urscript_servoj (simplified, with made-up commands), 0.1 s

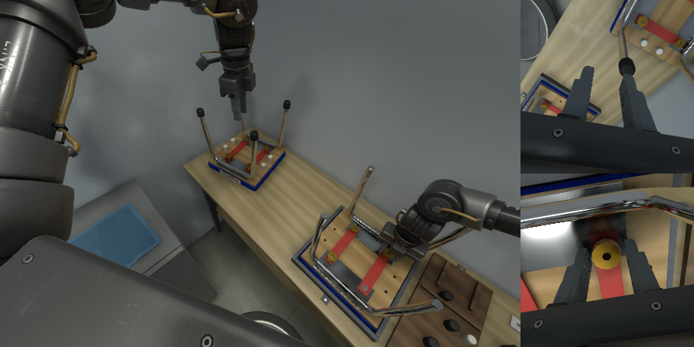R joints 76 36 -106 96 -71 -17 -7, 483 -293 76, 1 -9 -100, -39 -92 8, 36. L joints 122 21 -126 81 -72 34 -125, 601 249 410, 0 -1 -100, 100 -2 0, 29. Torso joints 821. Base. Camera 123 25 753, 61 21 -76, 32 -95 0
right: servoj([1.3178, 0.6237, -1.8532, 1.6704, -1.2307, -0.3023, -0.1259])
right: rq_move(171)
left: servoj([2.1380, 0.3640, -2.2031, 1.4062, -1.2491, 0.5873, -2.1879])
left: rq_move(187)
set_torso([0.821])
set_base([0.000, 0.000, 0.0000])

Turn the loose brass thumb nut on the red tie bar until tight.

right: servoj([1.3496, 0.6166, -1.9132, 1.6766, -1.1860, -0.2816, -0.5872])
left: servoj([2.1369, 0.3644, -2.2031, 1.4064, -1.2484, 0.5863, -2.1876])
set_base([0.000, 0.000, 0.0001])
